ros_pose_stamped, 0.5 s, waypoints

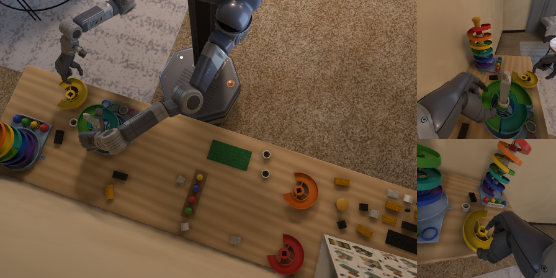R 470 -366 831, 10 20 -97, 95 -30 4, 31, tips 15 15 124, 15 79 125, 6 44 74, -10 40 66, -22 39 59. L 639 -88 977, -35 -30 -89, -70 72 3, 27, tips 15 -17 125, 15 -76 126, 6 -43 74, -10 -40 66, -22 -39 60. Base. Camera 685 457 2250, -19 -11 -98, -49 87 0
right_pose: {position: {x: 0.4695, y: -0.3656, z: 0.8313}, orientation: {x: -0.801, y: -0.588, z: -0.101, w: 0.050}}
right_gripper: {position: 0.0308}
right_thumb: {thumb_x: 0.0149, thumb_y: 0.0153, thumb_z: 0.1241}
right_index: {index_x: 0.0150, index_y: 0.0785, index_z: 0.1255}
right_middle: {middle_x: 0.0062, middle_y: 0.0436, middle_z: 0.0742}
right_ring: {ring_x: -0.0100, ring_y: 0.0402, ring_z: 0.0658}
right_little: {little_x: -0.0217, little_y: 0.0389, little_z: 0.0594}
left_pose: {position: {x: 0.6389, y: -0.0879, z: 0.9771}, orientation: {x: 0.368, y: -0.899, z: 0.075, w: 0.224}}
left_gripper: {position: 0.0272}
left_thumb: {thumb_x: 0.0152, thumb_y: -0.0174, thumb_z: 0.1246}
left_index: {index_x: 0.0153, index_y: -0.0759, index_z: 0.1257}
left_middle: {middle_x: 0.0061, middle_y: -0.0434, middle_z: 0.0740}
left_ring: {ring_x: -0.0100, ring_y: -0.0399, ring_z: 0.0660}
left_little: {little_x: -0.0216, little_y: -0.0395, little_z: 0.0597}
base: {forward: 0.0000, left: 0.0000, turn_left: 0.000}

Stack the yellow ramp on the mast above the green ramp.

right_pose: {position: {x: 0.4765, y: -0.3675, z: 0.7467}, orientation: {x: -0.823, y: -0.558, z: -0.097, w: 0.046}}
right_thumb: {thumb_x: 0.0150, thumb_y: 0.0153, thumb_z: 0.1242}
right_index: {index_x: 0.0150, index_y: 0.0787, index_z: 0.1255}
right_middle: {middle_x: 0.0062, middle_y: 0.0437, middle_z: 0.0737}
right_ring: {ring_x: -0.0100, ring_y: 0.0403, ring_z: 0.0659}
right_little: {little_x: -0.0215, little_y: 0.0389, little_z: 0.0594}
left_pose: {position: {x: 0.6386, y: -0.0876, z: 0.9769}, orientation: {x: 0.368, y: -0.899, z: 0.075, w: 0.224}}
left_gripper: {position: 0.0270}
left_thumb: {thumb_x: 0.0152, thumb_y: -0.0172, thumb_z: 0.1247}
left_index: {index_x: 0.0152, index_y: -0.0749, index_z: 0.1257}
left_middle: {middle_x: 0.0061, middle_y: -0.0434, middle_z: 0.0742}
left_ring: {ring_x: -0.0100, ring_y: -0.0398, ring_z: 0.0660}
left_little: {little_x: -0.0214, little_y: -0.0395, little_z: 0.0597}
